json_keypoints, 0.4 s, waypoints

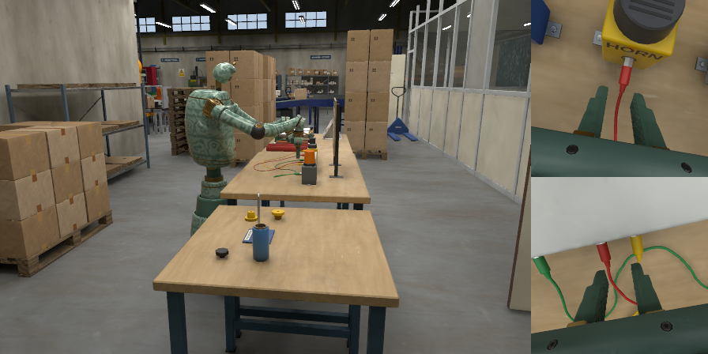R 564 -170 956, -1 0 -100, -9 -100 0, 28. L 577 122 948, 45 -4 -89, -9 -100 0, 28. Base. Camera 496 -2598 1406, -5 97 -23, 100 5 -1
{"right": {"points": [565.2, -169.9, 1075.8, 566.0, -145.9, 955.8, 561.8, -193.9, 955.9]}, "left": {"points": [522.7, 126.6, 1054.6, 574.7, 97.6, 947.7, 578.9, 145.5, 947.5]}, "base": [0.0, 0.0, 0.000]}

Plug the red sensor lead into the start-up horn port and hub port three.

{"right": {"points": [467.2, -236.4, 1123.3, 490.5, -213.8, 1005.3, 486.5, -261.8, 1005.1]}, "left": {"points": [459.5, 177.3, 1112.0, 511.1, 148.6, 1004.8, 515.2, 196.6, 1004.7]}, "base": [0.1, -0.1, 0.000]}
